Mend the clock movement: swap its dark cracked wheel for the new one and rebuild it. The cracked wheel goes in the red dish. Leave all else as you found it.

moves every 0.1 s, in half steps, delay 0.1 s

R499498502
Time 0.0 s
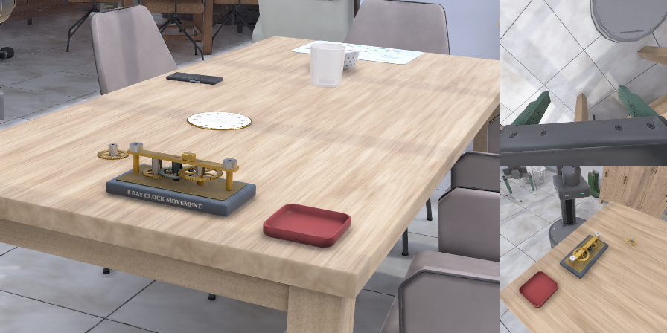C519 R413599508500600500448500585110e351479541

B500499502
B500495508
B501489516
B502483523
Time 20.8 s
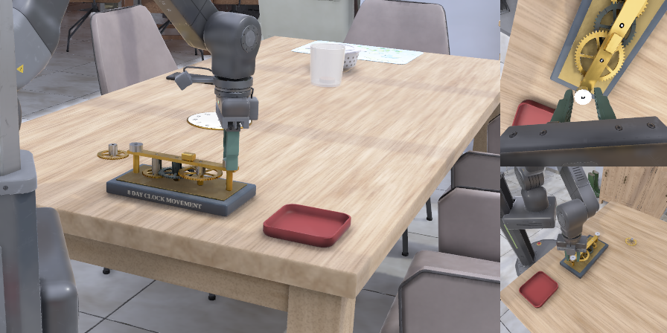C519 R495621608500600500496500600033e447492574

R502502501500612500500
R502502501500612500500
R502502501500610500500
R500502503500610500500
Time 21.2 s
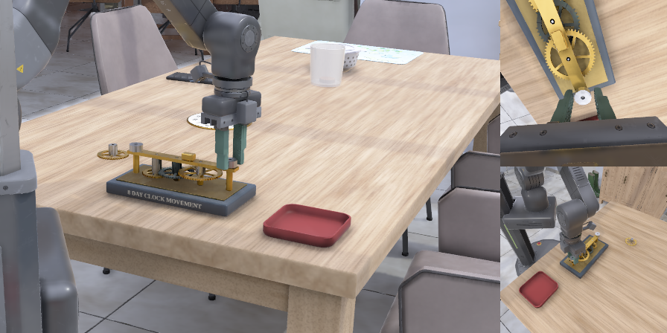C519 R495621608500600500571499571033e447492574

R500502503500612500500
R502502501500612500500
R502502501500610500500
R502502501500602500500
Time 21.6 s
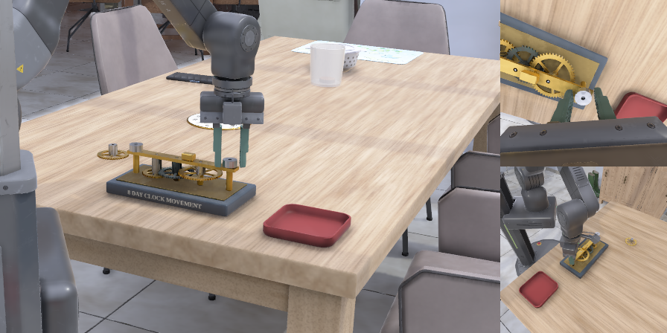C519 R495621608501600500600499495033e447492574

R500502503500564500500
R500502503500524500500
hold
R502502501500500500487
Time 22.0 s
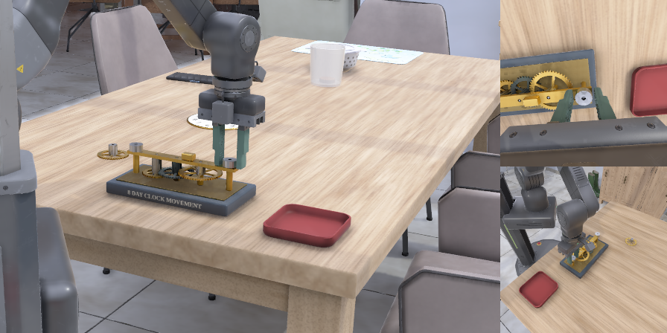C519 R495621608501600500590500457033e447492574

hold
hold
hold
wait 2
R502502501499492502494
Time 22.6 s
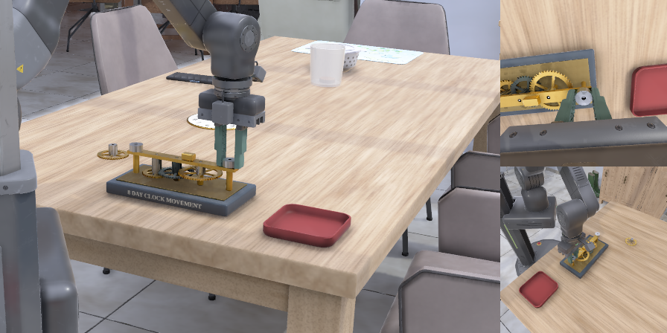C519 R495621608501600500590500457025e447492574

R502500501499454502500
R502500501500412500500
R503500503500392500500
R503500503500388500500
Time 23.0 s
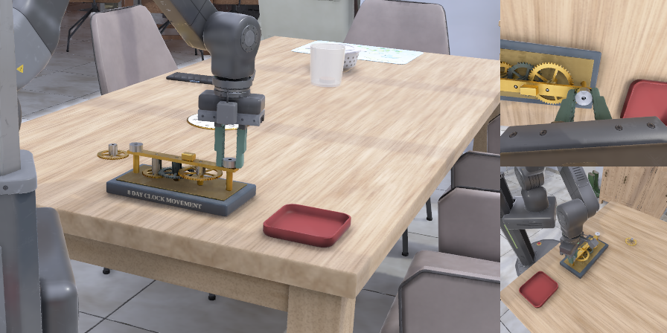C519 R495621608500600500599500489025e447492574

R503500503500388500500
R503500503500388500500
R503500503500388500500
R503500503500388500500
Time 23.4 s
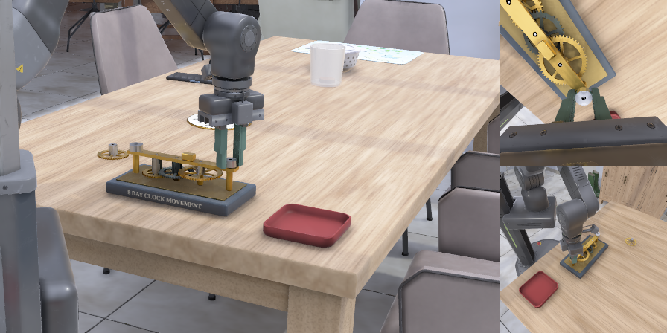C519 R495621608500600500575500566025e447492574

R503500503500388500500
R503500503500388500500
R505500504500388500500
R505500504500388500500
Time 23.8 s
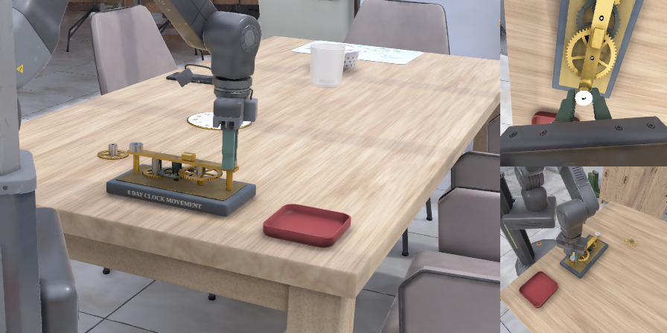C519 R495621608500600500502500600025e447492574

R505500504501388498500
R505500504501388498500
R503500505500388500500
R503502505500388500500
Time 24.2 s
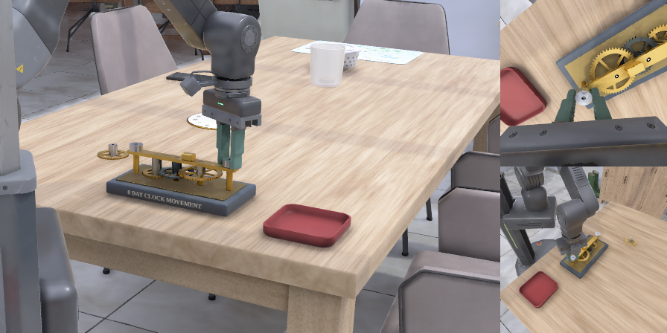C519 R495621608500600500427500569025e447492574

R503500505500388500500
R503500505501388498500
R503500505502388501500
R503500505502388501500
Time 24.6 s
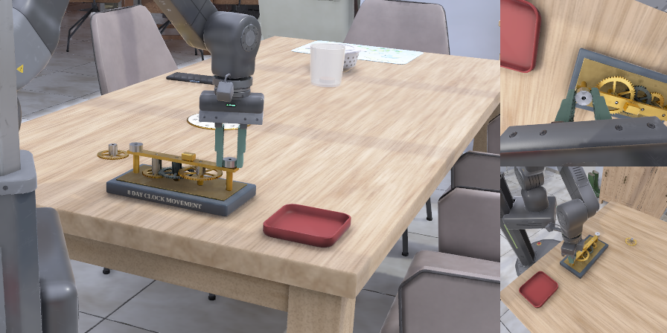C519 R495621608500600499400500493025e447492574

R502502504501388498500
R502502504501388498500
R502502504500390500500
R502500504500390500500
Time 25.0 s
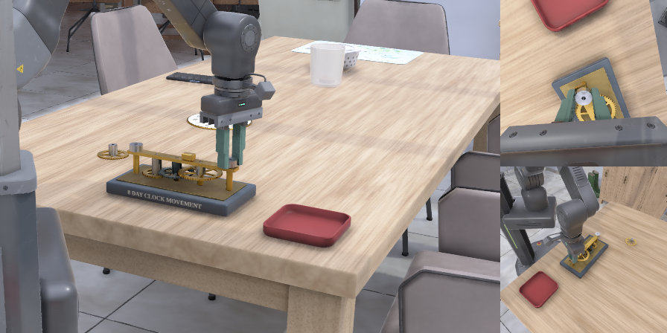C519 R495621608500600500438500421025e447492574

R502500504500388500500
R502500504500388500500
R502500504500390500500
R502502504500398500510
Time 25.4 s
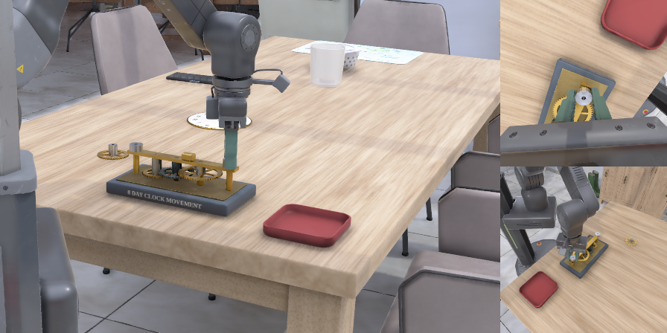C519 R495621608500600500516500401025e447492574

R502502504500434500508
hold
hold
hold
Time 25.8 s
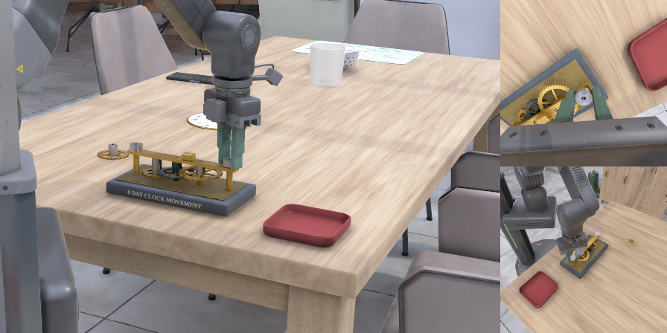C519 R496621608501600500561500421035e447492574

hold
hold
hold
R500500500500546500500
R502500501500592500500
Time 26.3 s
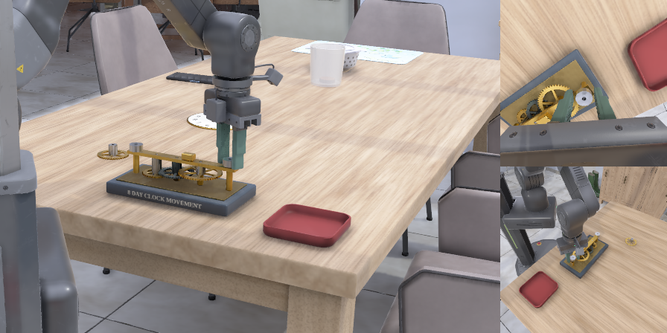C519 R495621608501600500558500418033e447492574

R500502503500608500500
R500504503499610502500
R500502503500612500500
R502502501500612500500
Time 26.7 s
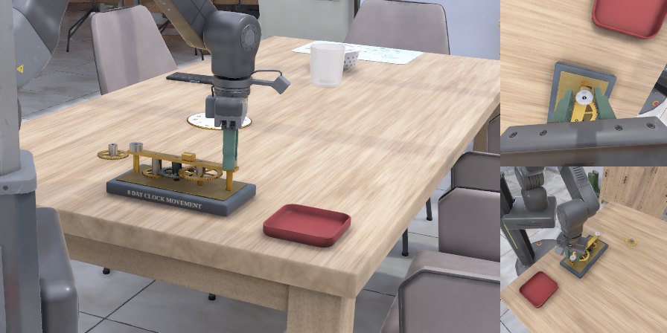C519 R495621608500600500481500402033e447492574

R502502501500610500500
R502502501500610500500
R500502503500610500500
R500502503500612500500
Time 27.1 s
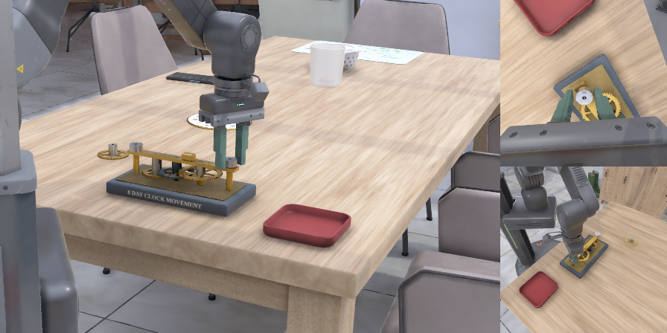C519 R495621608500600500415500448033e447492574

R500502503500612500500
R502502501500610500500
R502502501500610500500
R502502501499612502500
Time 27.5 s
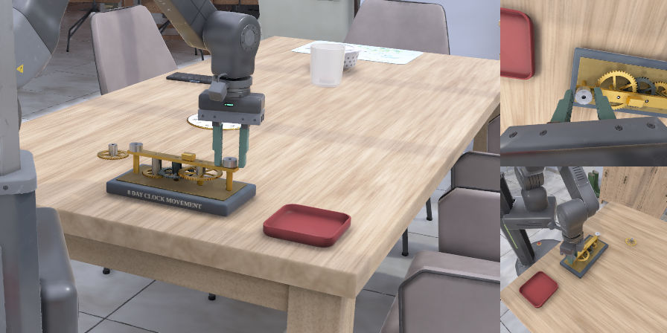C519 R495621608500600500404500528033e447491574

R500502503499612502500
R502502504500610500500
R500502503500610500500
R502502501500610500500
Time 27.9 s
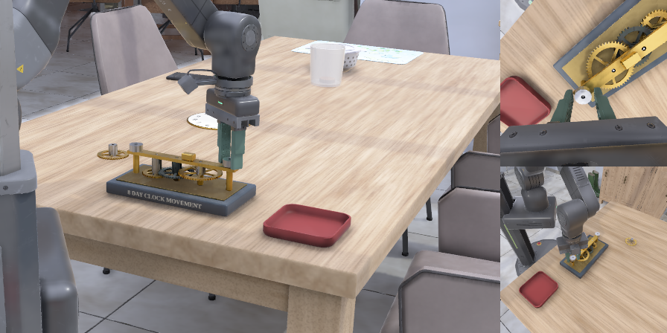C519 R495621608500600500456500590033e447492574

R502502501500610500500
R500502503500612500500
R500502503500612500500
R502500501500610500500
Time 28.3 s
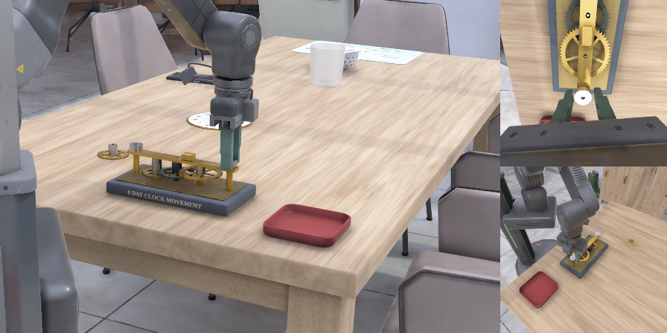C519 R495621608500600500537500593033e447492574

R502500501500610500500
R502502501500612500500
R500502503500612500500
R500502503500610500500
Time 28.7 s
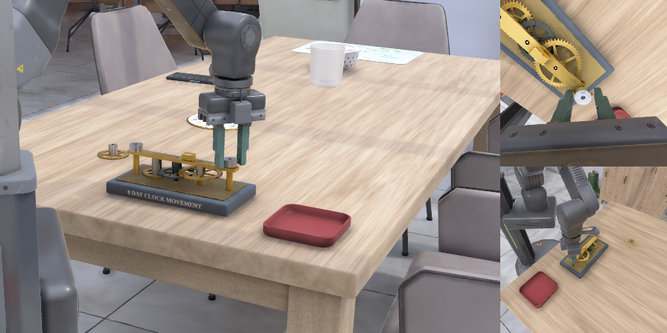C519 R495621608500600500593500536033e447491574

R500502503500610500500
R502502501500604500500
R502502501500564500500
R502502501500522500500
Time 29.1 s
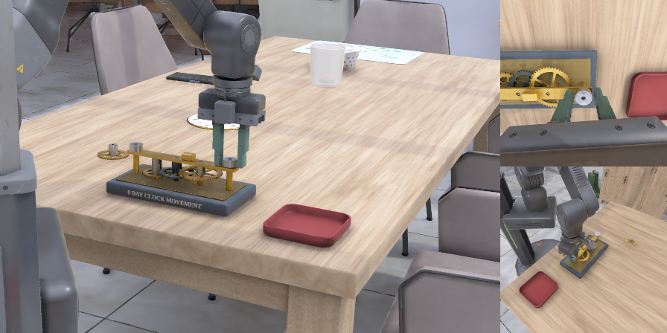C519 R495621608500600501592500461033e447491574

hold
R500502503499500502487
hold
hold
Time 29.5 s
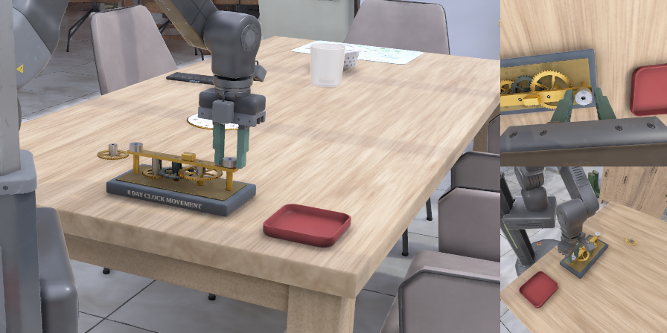C519 R495621608500600500590500457033e447491574

hold
R503502503498492499500
R503502503500454500494
R503502503500412500500
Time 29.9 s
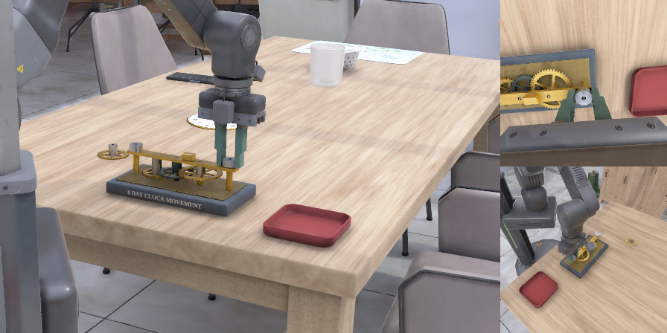C519 R495621608500600500593500464025e447492574

R503502503501394498500
R503502503500390500500
R503502503500388500500
R503502503500388500500
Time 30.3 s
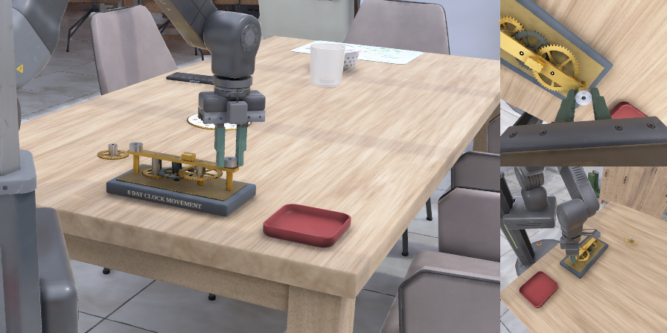C519 R495621608500600500592500539025e447492574

R503502503500388500500
R503502503501388498500
R503502503501388498500
R503502503500388500500
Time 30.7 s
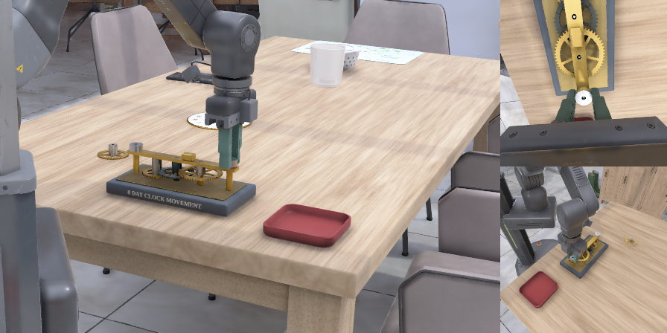C519 R495621608500600500533500594025e447491574

R505502504500388500500
R505502504500388500500
R505502504500388500500
R503502505500388500500
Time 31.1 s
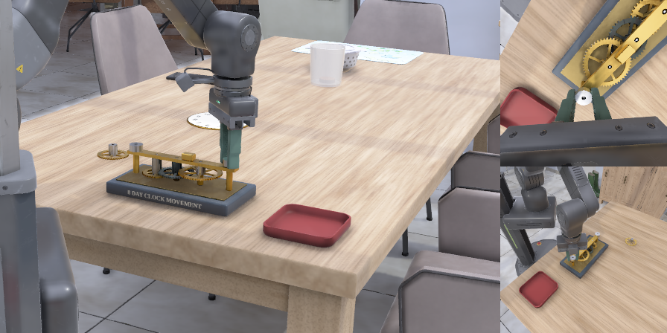C519 R495621608500600500452500588025e447492574

R503502505501388498500
R503502505501388498500
R503502505500388500500
R503502505500388500500
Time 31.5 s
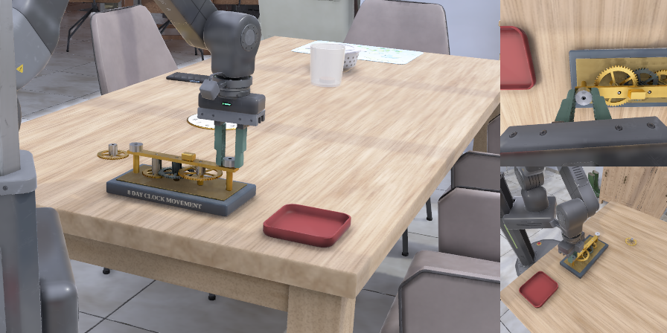C519 R495620608500600500403500524025e447491574

R503502505502388501500
R503502505502388501500
R502502504500388500500
R502502504500388500500
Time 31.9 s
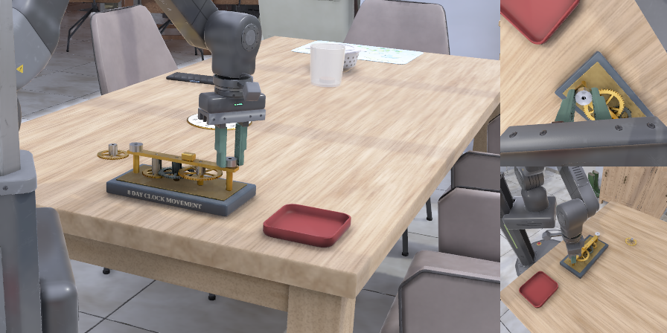C519 R495620608500600499417499445025e447492574

R502502504500388500500
R502502504500388500500
R502502504502388501500
R502502504502390501500
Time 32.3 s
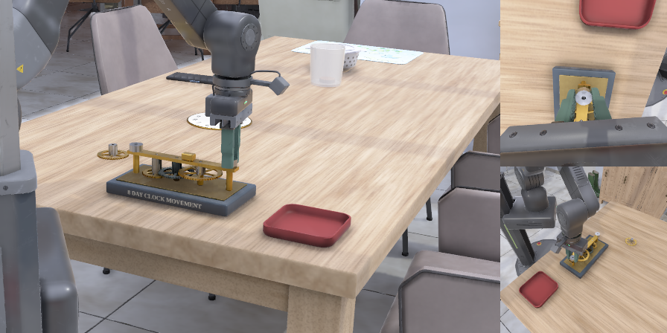C519 R495620608500600499485499401025e447492574

R502502504500390500500
R502502504500396500510
R502502504500434500508
hold
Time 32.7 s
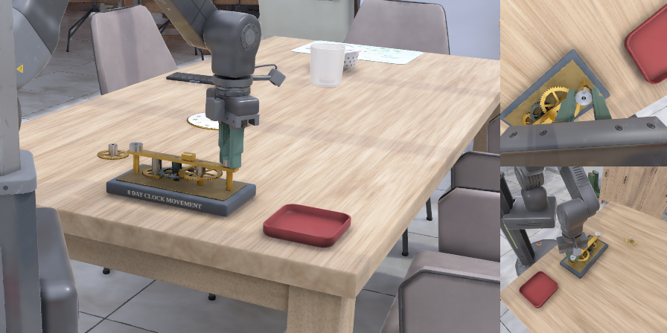C519 R495620608500600499558500418025e447492574

hold
hold
R502502501500500500500
hold
hold
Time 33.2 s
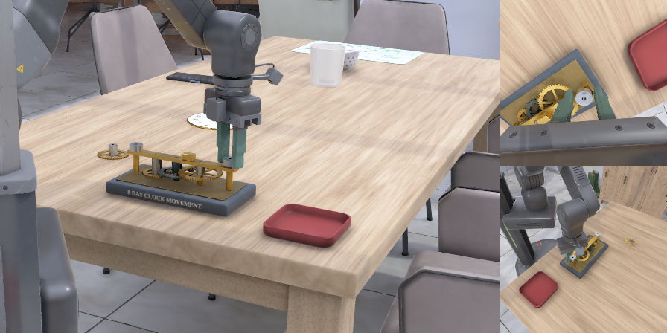C519 R496620608500600500562500421033e447492574

hold
R500502503500542500500
R500502503500584500500
R500502503500600500500
R502502501500600500500
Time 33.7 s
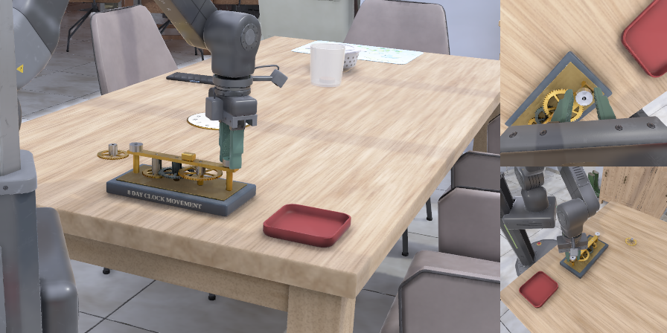C519 R495620608500600500535500406033e447491574

R502502501500600500500
R502502501500600500500
R500502503500600500500
R500502503500600500500
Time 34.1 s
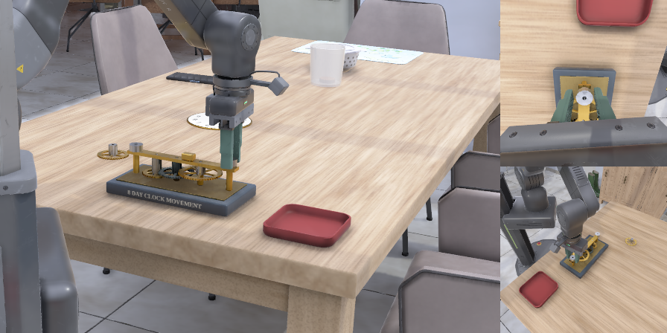C519 R496620608500600500462500408033e447491574

R500502503500600500500
R502502501499600502500
R502502501499600502500
R500502503500594500500
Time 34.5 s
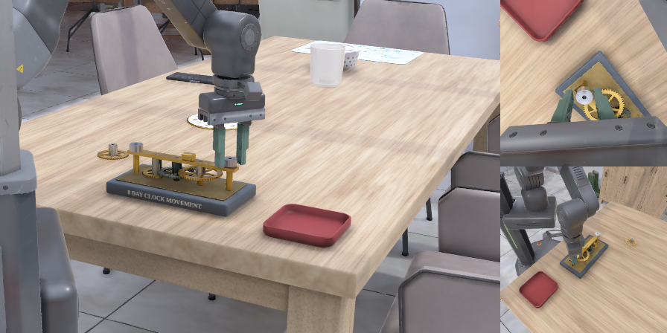C519 R495620608500600500409500459033e447492574

R500502503500558500500
R500502503500520500500
R502502501
R502502501500500500487
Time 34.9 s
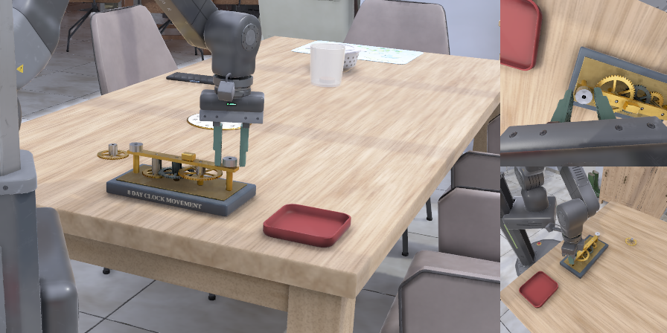C519 R495620608500600500400500502033e447492574

hold
hold
hold
hold
